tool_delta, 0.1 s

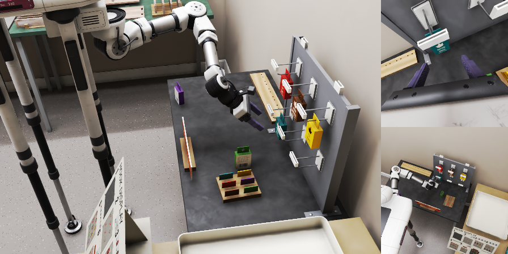R 218 910 1177, 71 70 0, -6 5 -100, 80. Base. Camera 1769, -3 62 78, 100 5 0

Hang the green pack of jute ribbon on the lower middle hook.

R487505480487495514500 B500500500
